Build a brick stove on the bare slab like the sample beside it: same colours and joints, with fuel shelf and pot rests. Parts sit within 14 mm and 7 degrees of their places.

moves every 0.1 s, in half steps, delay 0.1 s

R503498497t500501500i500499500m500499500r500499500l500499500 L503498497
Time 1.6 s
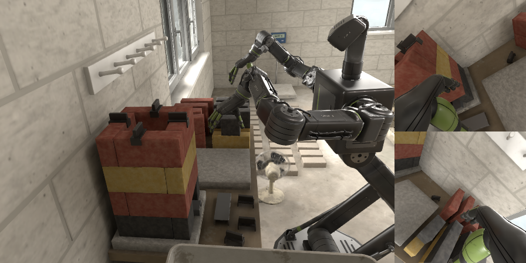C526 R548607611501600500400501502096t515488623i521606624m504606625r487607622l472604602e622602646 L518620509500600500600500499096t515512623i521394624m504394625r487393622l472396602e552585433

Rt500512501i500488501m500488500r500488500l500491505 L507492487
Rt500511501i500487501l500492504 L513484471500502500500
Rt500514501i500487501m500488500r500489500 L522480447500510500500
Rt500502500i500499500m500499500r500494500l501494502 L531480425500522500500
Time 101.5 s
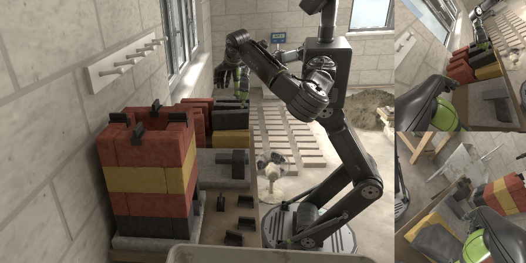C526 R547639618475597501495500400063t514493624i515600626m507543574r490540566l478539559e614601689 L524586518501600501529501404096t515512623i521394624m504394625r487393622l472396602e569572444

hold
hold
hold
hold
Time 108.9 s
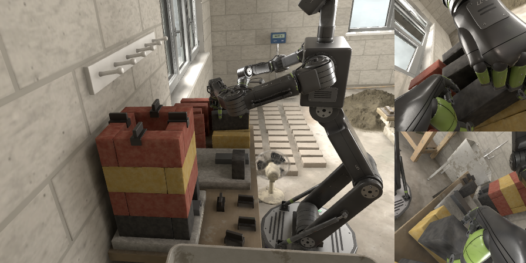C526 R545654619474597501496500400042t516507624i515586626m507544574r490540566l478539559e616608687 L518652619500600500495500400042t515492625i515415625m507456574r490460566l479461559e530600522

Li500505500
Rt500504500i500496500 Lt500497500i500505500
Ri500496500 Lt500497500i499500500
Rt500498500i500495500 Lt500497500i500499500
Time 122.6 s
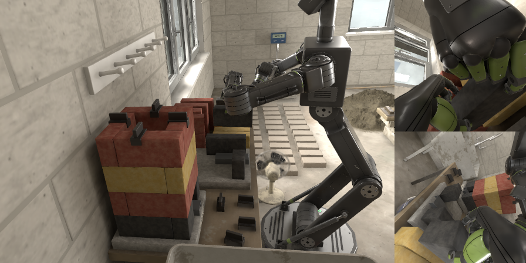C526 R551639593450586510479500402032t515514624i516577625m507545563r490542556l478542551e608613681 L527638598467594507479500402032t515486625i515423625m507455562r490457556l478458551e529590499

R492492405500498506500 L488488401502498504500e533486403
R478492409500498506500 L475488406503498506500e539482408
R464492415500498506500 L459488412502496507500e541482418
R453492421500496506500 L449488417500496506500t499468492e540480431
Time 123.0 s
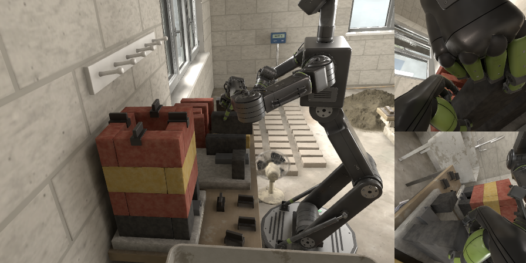C526 R547639573447584511481500402032t515514624i516577625m507545563r490542556l478542551e592621663 L522637577464593508481501402032t516486625i515423625m507455562r490457556l478458551e536588478

R452492422 L448488418500498506500e542482438
R452490422499498504500 L446486420500498508500e542480443
R453490424499496507500 L448486418500496508500e542482449
R453490424 L448488418502496507500e541488456
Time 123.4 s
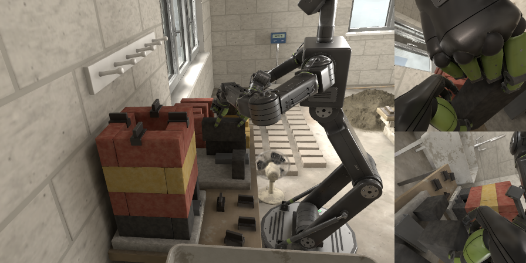C526 R535638555444583510483500402032t515514624i516577625m507545563r490542556l478542551e580620646 L510637559460591507483500401032t516486625i515423625m507455562r490457556l478458551e545584463

R453490424500496506500 L448488418502496507500e540488460
R453490421e459460435 L445488419
R455490422499498504500e451432441 L446486420500498506500
R458490428499498504500e456424445 L449488425500498506500
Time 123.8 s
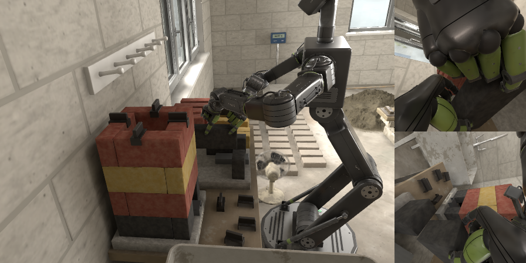C526 R523638538442581510485501401032t515514624i516577625m507545563r490542556l478542551e572615630 L499636541458590507485501401032t516486625i515423625m507455562r490457556l478458551e554581454

R465496438t504532493r500501500e468438446 L455494437
R477514457e487472458 L470512456
R491536475e503506470 L482532475
R500558492e514530483 L493556490
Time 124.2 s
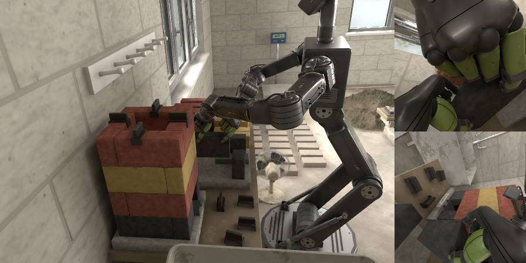C526 R515641526441580510485501401032t515514625i516577625m507545563r490543556l478542551e565604619 L491639529457590508485501401032t516486625i515423625m507455562r490457556l478458551e558581451

R506576500e518542489 L499574499499498504500
R507578501e519542491 L501578501t497468492
R507568501 L500566500
R507552501e522538488 L500546500
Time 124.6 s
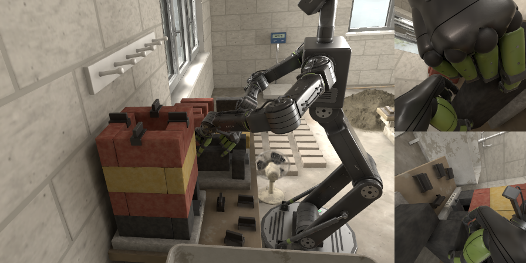C526 R514656525441580509485501401032t515514625i516577625m507545563r490543556l478542551e569611617 L490654528456589507485500401032t516486625i515423625m507455562r490457556l478458551e556586453

R507534504e524538489 L501530501
R507514504 L501510501
hold
hold
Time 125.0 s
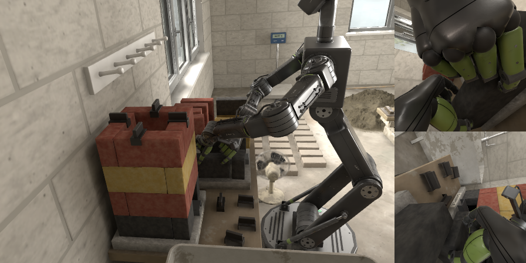C526 R515665525440580509486500401032t515514625i516577625m507545563r490543556l478542551e573618615 L490664528456589507485500401032t516486625i515423625m507455562r490457556l478458551e555589455

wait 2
R509496505 L502492504
R509500508 L504494507
R510500510 L505494510501500501500
R510500510 L505494510
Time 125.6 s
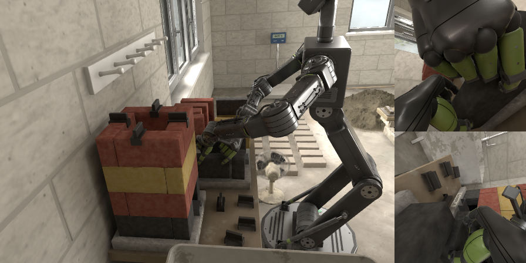C526 R515666526440580509486501401032t516514625i516577625m507545563r490543556l478542551e573619616 L490664529456589507485500401032t516486625i515423625m507455562r490457556l478458551e555589455

R512500511501500501500 L506496508
R513500509 L506496508
R512500508 L504496507503498503500
R510500510 L504496507t496469492i504532491
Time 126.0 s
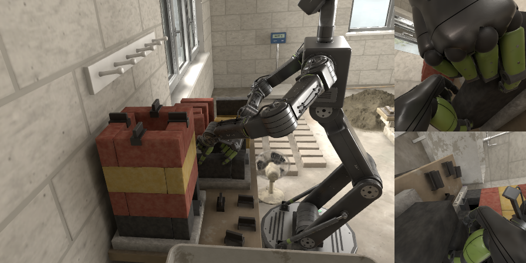C526 R516667527440579510486501401032t516514625i516577625m507545563r490543556l478542551e574619617 L491665530456589507485501401032t516486625i515423625m507455562r490457556l478458551e554590455

R509502505 L503496506
R507504504 L502498504
R507506504 L501502501
R504492501 L506488503500500500500
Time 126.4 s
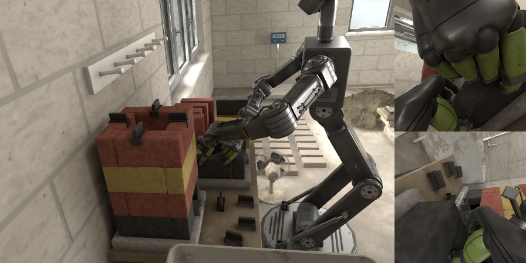C526 R516668528440579510486501401032t515514625i516577625m507545563r490543556l478542551e574620618 L492667531455589508486502401032t515487625i516423626m507455562r490457556l478458551e554591455

R504492504 L503488503
hold
hold
hold
Lt499468492
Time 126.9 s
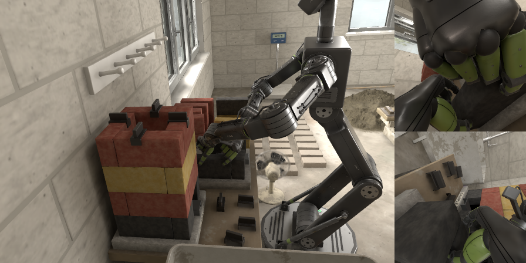C526 R516668527440579510486501401032t517514625i516577625m507545563r490543556l478542551e574620617 L492666531456589508486502401032t515487624i517423626m507455562r490457556l478458551e554591455

R504492501 L506488503500500500500
hold
hold
R504494504 L504490501
R504498504t500528494i502472493 L503496503t500471494i502528492
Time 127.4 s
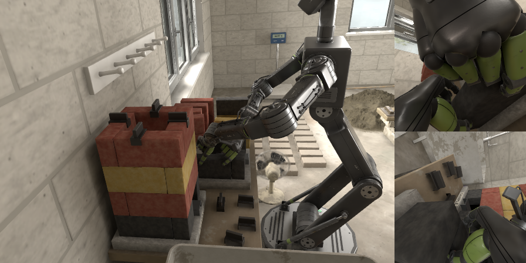C526 R516668527440580510486501401032t518514625i516577625m507545563r490543556l478542551e574620617 L492666531456590508486502401032t514487624i517423626m507455562r490457556l478458551e554590455

Rt500513498i501487498 Lt500487499i501513498
Rt500499500i500501500 Lt500501500i500499500
R503496503t501497500i501502500 Lt500502500i500497500
Rt501495500i500503500 Lt499503499i500495500
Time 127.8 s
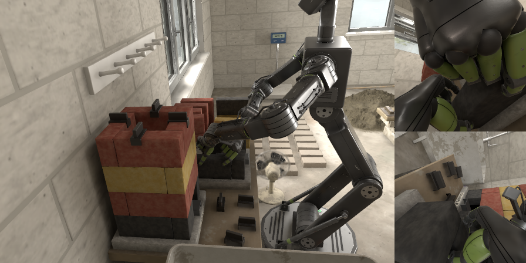C526 R516668527440579510486501401033t517514625i516579626m507545563r490543556l478542551e574620617 L492666531456589508486502401034t515489625i517423626m507455562r490457556l478458551e554591456

Rt500491500i500508500m500499504r500499502l500499501 L507500501t499507499i499490500m500501504r500501502l500501501
Rt498494500i499509500m500498507r500500504l501498505 Lt500505500i499493500m500501506r500502506l500502505
Rt498497500i499505500m500498508r500499504l500498504 Lt500503500r500501504l500501504
Rt498501500i499500500m500500506r500498506l501498504 Lt500499500m500500506r500503504l501501506
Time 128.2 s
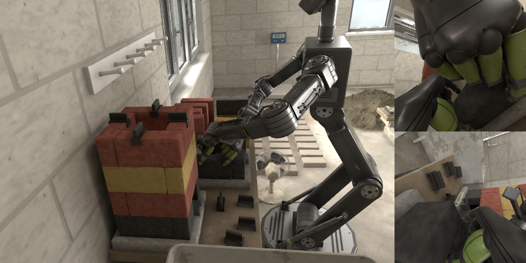C526 R516668528440579510486501401045t516505625i515588626m507543568r490543559l478540554e574620617 L492666532456589508486502401046t515496624i516414626m507456567r490458559l478460553e554591456

R503484503i500498500m500501504r500498505l501499504 L501486499499500501500t500498500i499500499m500500506r500502504
R506466505m500501503r500499504l501499504 L500466500t500498500l501501504
R509458522l500500503 L503456517l500500502
R514460543r500500502 L511458541i500499500m500500501r500500502
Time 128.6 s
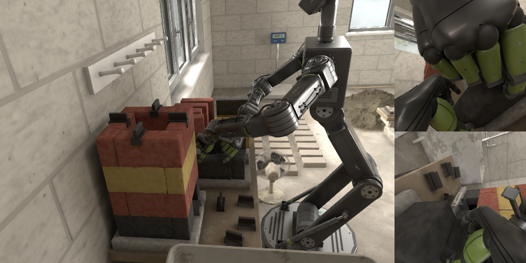C526 R517663528440579509486501401044t515507625i515587626m507544573r490541565l479539558e573619618 L491662531455589508486502401044t515494624i515414625m507456573r490461564l479461559e555589455

R518464569500498497500 L519466567498500496500l500500501
R522470588498496493500 L523472587498498490500r500499501
R521476598498494490500 L523476595498496487500r500499501
R522480600500494489500e512468596 L525478594498494487500e454498553
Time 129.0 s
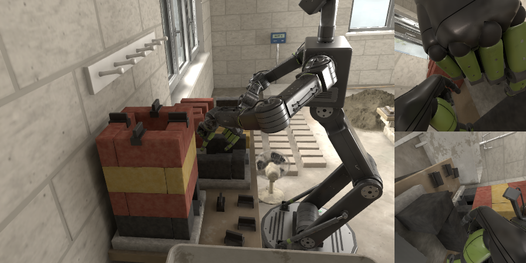C526 R521657544443581508488501401044t515507625i515587626m507544574r490541566l478539559e573617633 L495655547459591506487501401044t515494624i515413625m507456574r490460565l479461560e549588459

R522480600498494487500e516462594 L523480593499494486500e453498560
R523482598499494486500 L523480593498494485500
R522482600499494486500 L525482594498494485500
R522482600498494487500 L525482594499496486500
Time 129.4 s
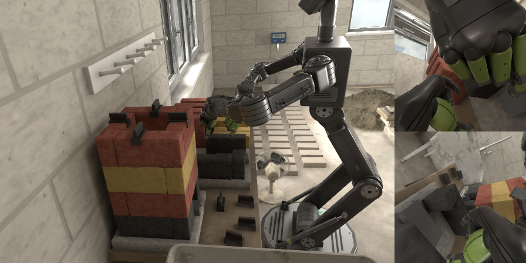C526 R526653566450587505492501400044t515507625i515587626m507544574r490541566l478539559e578610655 L500652567470595503492500400044t515494624i515413625m507456574r490460566l479461560e539588472

R522484600498494487500 L523484593499496486500
R521484598500494489500 L523484593499494486500e467498579
R521484598500496489500 L525482591498494487500
R522484594500496489500 L523484587500496489500
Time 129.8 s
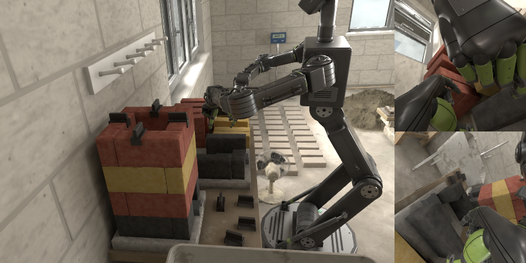C526 R530650587458591502496500400044t515507625i515587626m507544574r490541566l478539559e587601672 L505649587480598501496500400044t515494624i515413625m507456574r490460566l479461560e531589489

R520486576501496493500 L521488571500498492500
R515490552 L516490550
R510494528 L510492528
R504498507500500497500
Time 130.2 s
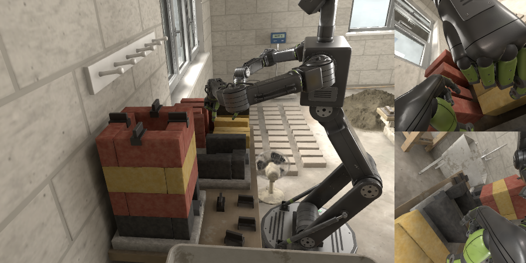C526 R534648603462592501498500400044t515507625i515587626m507544574r490541566l478539559e597596683 L509647601485599500497499400044t515494624i515413625m507456574r490460566l479461560e528589503

L501496499
hold
R501498499
hold
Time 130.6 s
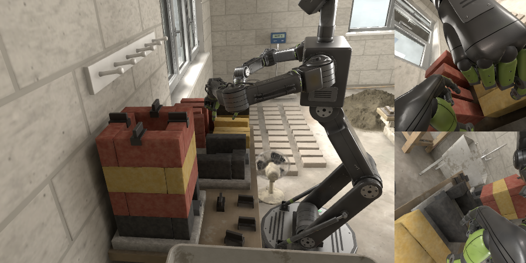C526 R534648603463593501498500400044t515507625i515587626m507544574r490541566l478539559e598596683 L509646602485599500497500400044t515494624i515413625m507456574r490460566l479461560e528589505

hold
R503498503 L501500501
R502498504 L501502501
hold
hold
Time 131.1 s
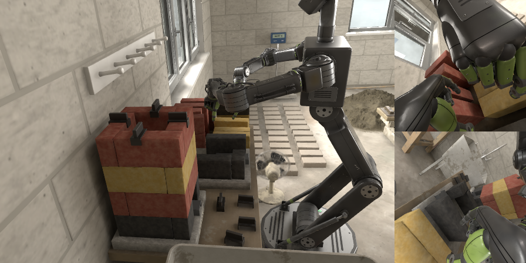C526 R534648604463593501498500400044t515507625i515587626m507544574r490541566l478539559e599596683 L509647602485599500497500400044t515494624i515413625m507456574r490460566l479461560e528589505

hold
B502497496
B510488483
L501498501 B520477466
B528467454
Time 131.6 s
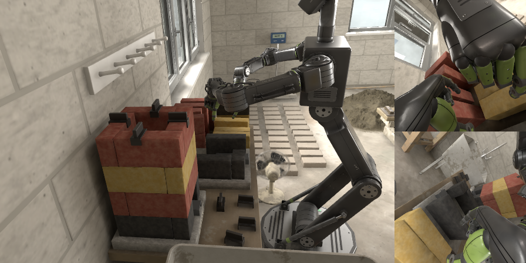C526 R534647607463593502496501400044t515507625i515587626m507544574r490541566l478539559e600596687 L509646606485599501495500400044t515494624i515413625m507456574r490460566l479461560e526590509

B529464451
B525470458
B516481473
hold
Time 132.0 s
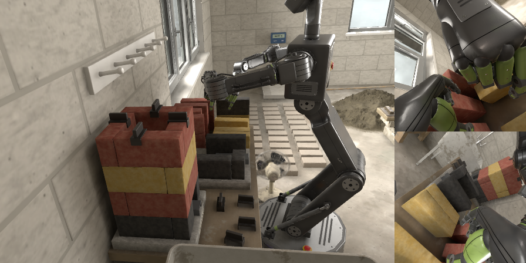C526 R534649641464593506482499402044t515507625i515587626m507544574r490541566l478539559e611596707 L509648643486599502481499402044t515494624i515413625m507456574r490460566l479461560e513590542

hold
hold
hold
hold
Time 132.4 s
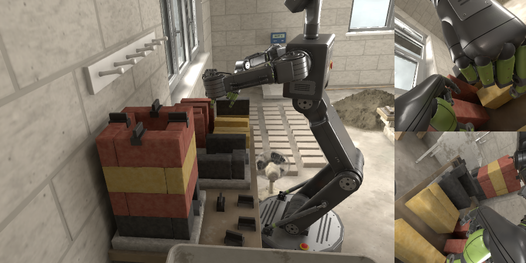C526 R536647640463593507481500402044t515507625i515587626m507544574r490541566l478539559e612596709 L510646643485599503480500402044t515494624i515413625m507456574r490460566l479461560e512589544

hold
hold
hold
R504496493501500501500
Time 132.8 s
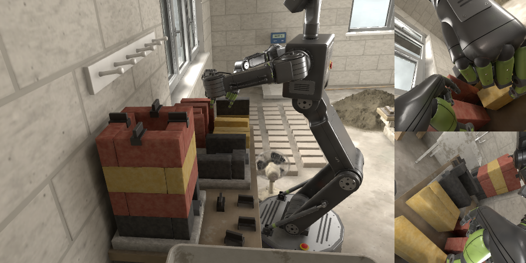C526 R535648643464593507481500402044t515507625i515587626m507544574r490541566l478539559e613596709 L510647646485599502480499402044t515494624i515413625m507456574r490460566l479461560e512590546

hold
R501494501i500499500 L501492501t501498500i500501500
R503480511500500497500t500505500i500494500m500500499r500500499l500500499 L505480510500500497500
R509468525498498496500t500500499i500499500m499500500r499500500l501500500 L511468524500498494500t500499500
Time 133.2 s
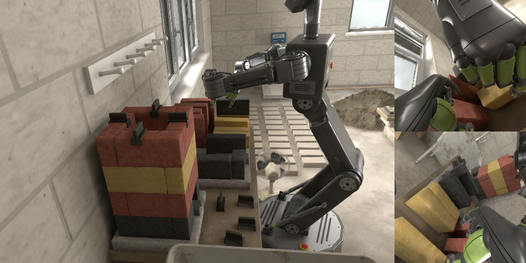C526 R535647642463593507481500402044t515507625i515587626m507544574r490541566l478539559e613596709 L510646645485599503480500402044t515494624i515413625m507456574r490460566l479461560e512589546

R520466546498496493500t500506500i500493500m500500499r500500499l501500499 L519464545498496490500
R528468567498494490500t500499500i500502500m500500501r500500501l500500501 L529466563497494489500
R531474578498494490500t500499500 L535472574498494487500
R533480579498496490500l500500501 L537478575498494487500
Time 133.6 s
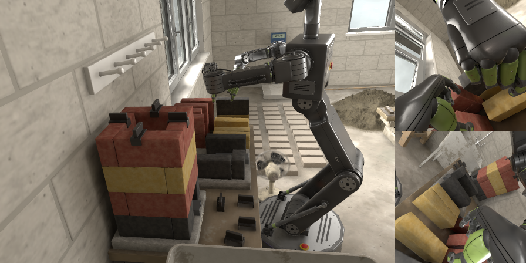C526 R539641652468595505483500401037t515511625i515582626m506544573r490540566l479539559e619592712 L514640654492600501483500402042t515492624i515414625m507456574r490460566l479461560e512587555

R535490574500496492500 L536486569500496489500e521496574
R533500558500498494500 L533496555500498494500e521496560
R521512533 L524510533501498499500
R510516512501500499500 L512516514
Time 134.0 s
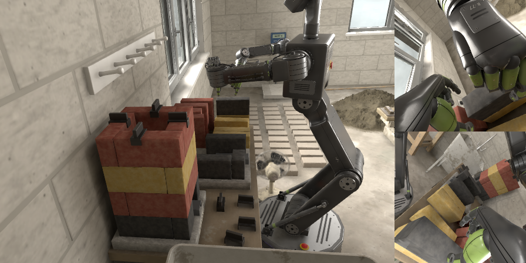C526 R547639668474596503486499401041t515508624i515585626m506544574r490540567l479539560e630589715 L522637670500600499485499401042t515492624i515414625m507456574r490460566l479461560e517586571

R504510501
hold
L500498497
hold
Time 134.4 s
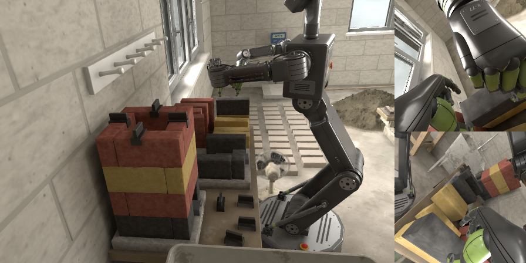C526 R548641670474597503486500401041t515508624i515585626m506544574r490540567l479539560e631590715 L523640672500600500486500401042t515492624i515414625m507456574r490460566l479461560e518588572

R501502499 L503502500
R501514499 L501516499
R499530499 L501530499
R499542499e493512496 L501542499
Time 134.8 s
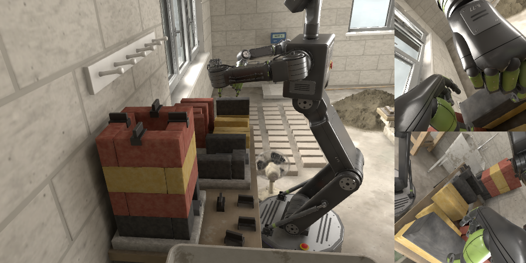C526 R548643670474597503486500401041t515508624i515585626m506544574r490540567l479539560e631591715 L523641672500600500486500401042t515492624i515414625m507456574r490460566l479461560e518589573

R500544500 L500544500
R501536499 L500538500
R500526497 L503524497500500500500
L503510497
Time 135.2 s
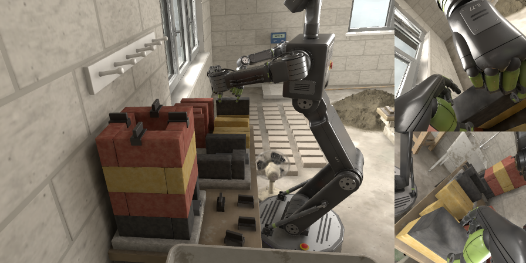C526 R548651671474597503486500401041t515508624i515585626m506544574r490540567l479539560e631594715 L523650673500600500486500401042t515492624i515414625m507456574r490460566l479461560e520594574

hold
hold
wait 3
R501498496
hold
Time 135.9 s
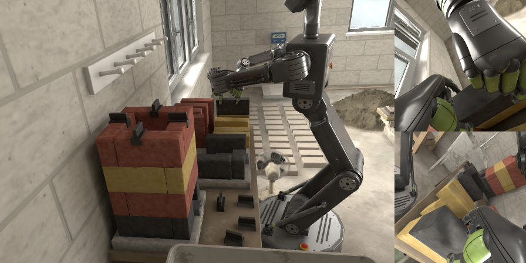C526 R548654670474597503486500401041t515508624i515585626m506544574r490540567l479539560e631594714 L523652673500600500486500401042t515492624i515414625m507456574r490460566l479461560e520595574

hold
Rt500504500i500497500 Lt500496500i500505500
Rt500506500i500496500 Lt500495500i500506500
Ri500496500 Lt500495500i500506500
Rt500504500i500496500 Lt500496500i500505500
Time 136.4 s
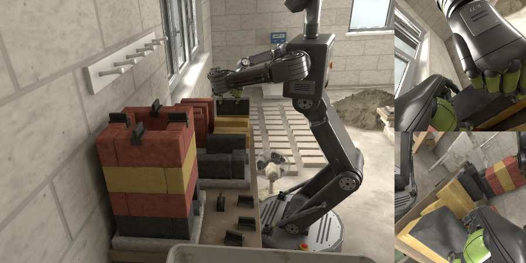C526 R548654670474597503486500401036t515512624i515582626m506544574r490540567l479539560e631594714 L523652673500600500486500401037t515489624i515418625m507456574r490460566l479461560e520595574

Rt500503500i500495500 Lt500501500i500505500
Rt500501500i500498500 Li500501500
Rt501513498i501487498m500500498r500500498l500500498 Lt501491500i501508500r500500499l500500499
Rt502524495i502476495m500500497r500500497 Lt501479498i502519497m500500497r500500497l500500497
Rt502530493i503470493m500500497l501500497 Lt502468494i503529493l501500497
R501492499m500500497r500500497l501501497 L501492496m500500497r500500497
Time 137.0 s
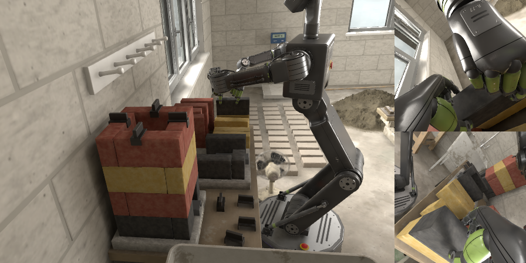C526 R548654670474597503486500401032t515515624i515579625m506544573r490541565l479539558e630595714 L523652673500600500486500401033t515488624i516422625m507456573r490460565l478461559e520595574

R501484499t502531493i503469492m500500497r500500497 L501484496t502468493i503531492m500500497r500500497l501499497
R500472497m500500497r500500497l501500498 L501472499t502469493m500500497
R500458497i504468492m500500497r500500497l500500498 L501460499m500500497r500500497
R501448496 L501454496i504531491m500500497r500500497l500500498
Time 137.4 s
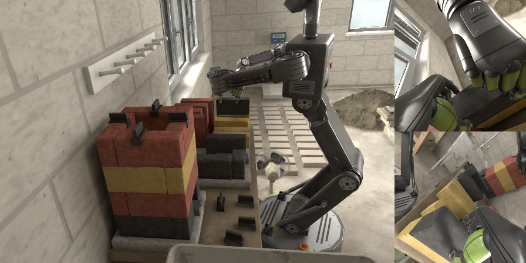C526 R548653670475597503486500401031t515516624i514579625m506544569r490540561l479540555e631594715 L523651673500600500486500401032t515486625i515423625m507456569r490460561l479460555e520594574

R505438494500500500500i504469492m500500497r500500497l500500498 L503450494
R505452494 L501462496m500500497r500499497l500500498e497478506
R501474496m500500497r500501498l500501498 L501482496
hold
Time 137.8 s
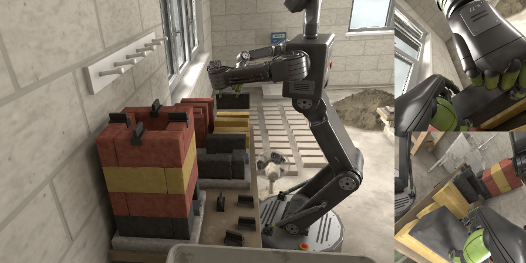C526 R548644670475597503486500401031t516515625i516579626m506544566r490540558l479540553e631591715 L523642673500600500486500401032t516486625i516423626m507456566r491460558l479460553e518589573

Lm500499498r499499499l500499499
R503488497m500501498r499501499l500501499
L503494494500500500500
Lr500498499l500499499
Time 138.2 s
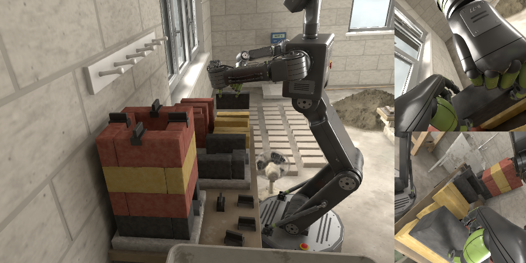C526 R548644671475597503486500401031t516515625i516579626m506544564r490541557l478541552e631591715 L523642673500600500486500401032t516486625i517423626m507455563r490458556l478459552e518589573

R504486496r500501499 L501494496
R504488496
hold
hold
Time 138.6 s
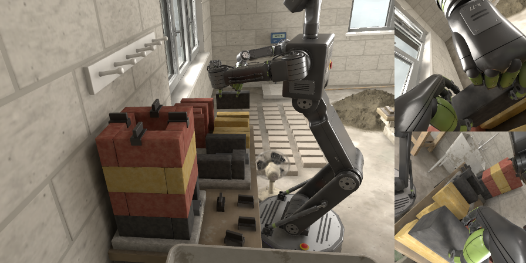C526 R548644670475597503486500401032t516515625i516579626m506545562r490542556l478542551e631591715 L523642673500600500486500401032t516486625i517423626m507455563r490457556l478458551e518589573

hold
R508476494 L505482494
R511462494500498500500 L510468493500498500500
R520448494501490501500 L517452488500492500500
R527440495501484501500 L522444482500486500500
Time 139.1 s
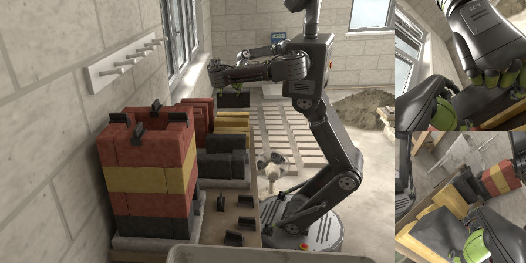C526 R549641670475597503487500401032t516515625i516579626m506545562r490543556l478542551e632590716 L524640672500600499487500401032t516486625i517423626m507455563r490457556l478458551e518587573

R532432495500480500500e506472505 L529436475500480500500
R535428494500476500500 L533432473500476500500
R532434495500478500500 L532436475500478500500e494456492
R530440495500482500500 L526444478500482500500e496462493
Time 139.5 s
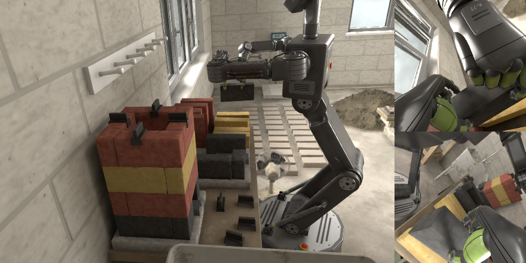C526 R555629670474597500501500400032t516515625i516579625m506545562r490543556l478542551e634585717 L530628668500600500501500400032t516486625i517423626m507455563r490457556l478458551e515579569

R522454494501488499500 L519458485500490500500e500474497
R515466495 L514470491500496500500e502484504
R510478495 L507482493e502490504
hold
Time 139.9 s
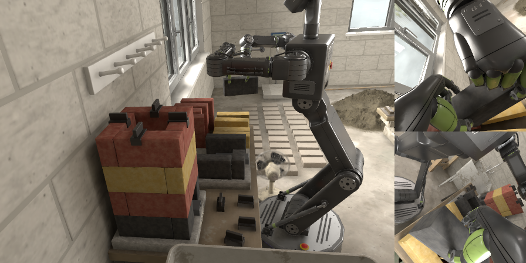C526 R559621669474597497510500401032t516515625i516579625m506545562r490543556l478542551e635582717 L534619665500600500510500401032t516486625i517423626m507455563r490457556l478458551e515573568

L501494496
hold
hold
B500500505
B500501515
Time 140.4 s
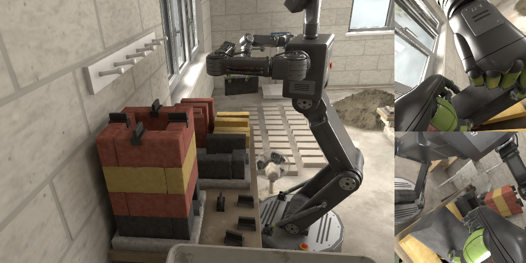C526 R559620669474597497510500401032t516515625i516579625m506545562r490543556l478542551e635582717 L534619665500600500510500401032t516486625i517423626m507455563r490457556l478458551e515572568

B500502526
B500503536
B500504545
B501505553
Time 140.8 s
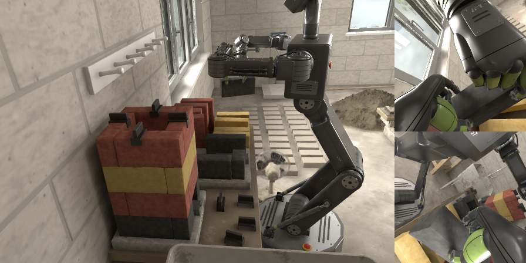C526 R552620662475597495519500402032t516515625i516579625m506545562r490543556l478542551e625582717 L527619656500600500519500402032t516486625i517423626m507455563r490457556l478458551e516572559

B501505560
B500506567
B500506572
B500507575
